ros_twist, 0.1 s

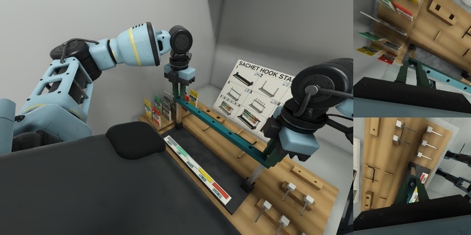R 445 74 1074, 0 0 -100, -84 -55 0, 22. L 445 444 1074, 1 0 -100, 23 -97 0, 22. Base. Head 51 41. Camera 129 66 1389, 47 58 -66, 78 -63 0

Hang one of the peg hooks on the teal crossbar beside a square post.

right_twist: {linear: {x: 0.000, y: 0.001, z: 0.040}, angular: {x: -0.01, y: 0.02, z: -0.03}}
right_gripper: {position: 0.022}
left_twist: {linear: {x: 0.000, y: -0.001, z: 0.039}, angular: {x: 0.00, y: 0.00, z: 0.00}}
left_gripper: {position: 0.022}
cmd_vel: {linear: {x: 0.000, y: 0.000}, angular: {z: 0.00}}
head: {pan: 0.00, tilt: 0.00}
